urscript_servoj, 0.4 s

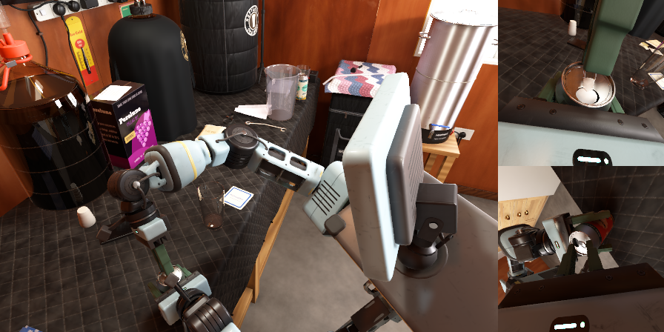R joints -28 138 67 68 -39 91 7, 581 -259 170, -14 49 -86, 26 -82 -51, 21. L joints 110 -7 -73 67 74 -32 -5, 588 -278 99, 28 -89 -36, -95 -30 0, 65. Torso joints 308. Camera 578 208 789, -32 -72 -61, -91 41 0
servoj([-0.4831, 2.4156, 1.1655, 1.1826, -0.6802, 1.5919, 0.1273]) # right
rq_move(207) # right
servoj([1.9146, -0.1267, -1.2731, 1.1646, 1.2898, -0.5622, -0.0800]) # left
rq_move(105) # left
set_torso([0.308])

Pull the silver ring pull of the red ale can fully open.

servoj([-0.5300, 2.4148, 1.1918, 1.1663, -0.5999, 1.5963, 0.0996]) # right
rq_move(216) # right
servoj([1.9127, -0.1736, -1.2768, 1.0867, 1.3281, -0.5607, -0.1381]) # left
rq_move(118) # left
